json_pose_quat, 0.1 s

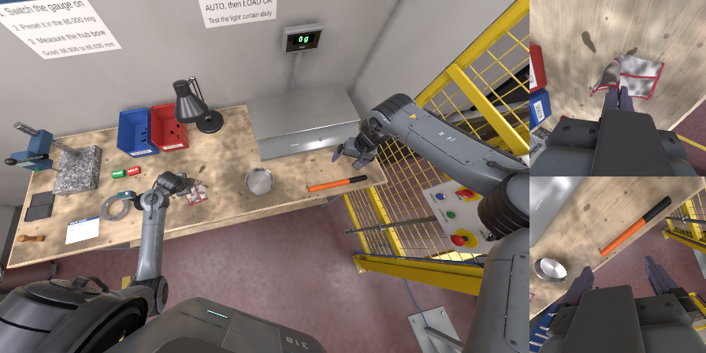R 604 -216 268, 0 0 -100, 0 -100 0, 94. L 371 441 91, 23 17 -96, -78 -55 -29, 7. Base. Camera 214 15 902, 35 10 -93, 27 -96 0
{"right": {"position": [0.604, -0.216, 0.268], "rotation": [0.000, 1.000, 0.000, 0.000], "gripper": 0.094}, "left": {"position": [0.371, 0.441, 0.091], "rotation": [0.129, -0.879, 0.454, -0.065], "gripper": 0.007}, "base": [0.000, 0.000, 0.000]}

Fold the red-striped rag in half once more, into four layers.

{"left": {"position": [0.383, 0.454, 0.091], "rotation": [0.103, -0.893, 0.436, -0.052], "gripper": 0.008}}
